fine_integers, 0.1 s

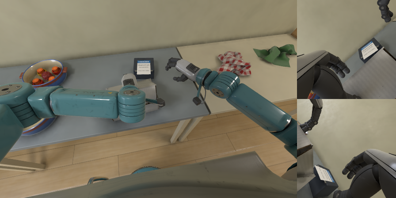R 513 -188 167, 57 25 -78, 63 48 61, 40, tips 15 19 124, 21 75 125, 4 75 125. L 453 1 156, 32 3 -95, -94 -9 -32, 56, tips 15 -11 125, 21 -82 126, 4 -82 125. Base. Camera 130 -12 572, 54 -10 -83, -17 -98 0
51308,-18807,16744,12271,23348,7205,4026,1546,1940,12408,2107,7454,12539,357,7479,12491,45343,110,15630,-21342,19357,-3177,5591,1480,-1072,12482,2143,-8167,12559,375,-8159,12531,0,0,0

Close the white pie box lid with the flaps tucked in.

53520,-17660,16678,10548,24817,6579,4016,1533,1958,12406,2102,7470,12507,356,7485,12487,45536,129,15550,-21323,19327,-3209,5390,1475,-1250,12512,2138,-8238,12508,381,-8136,12467,-2,-11,0
